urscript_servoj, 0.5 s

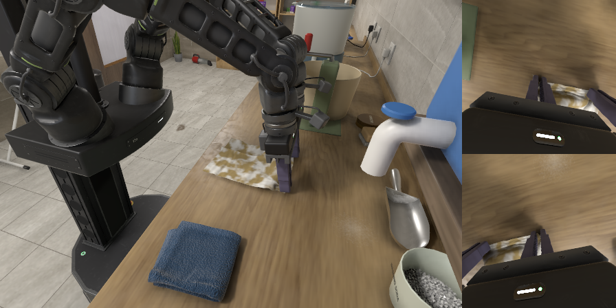R joints -9 42 1 85 -30 48 27, 631 -131 895, 21 0 -98, 0 -100 0, 10. L joints -38 54 -27 76 -1 49 21, 633 13 896, 21 0 -98, 0 -100 0, 7. Torso joints 543. Camera 648 -600 1296, -25 78 -58, 95 32 2
servoj([-0.1569, 0.7251, 0.0092, 1.4871, -0.5239, 0.8361, 0.4662]) # right
rq_move(231) # right
servoj([-0.6619, 0.9439, -0.4787, 1.3290, -0.0257, 0.8467, 0.3578]) # left
rq_move(238) # left
set_torso([0.543])

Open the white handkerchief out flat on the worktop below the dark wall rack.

servoj([-0.1497, 0.7071, 0.0187, 1.5023, -0.5138, 0.8305, 0.4563]) # right
rq_move(243) # right
servoj([-0.6629, 0.9215, -0.4735, 1.3508, -0.0219, 0.8398, 0.3533]) # left
rq_move(250) # left
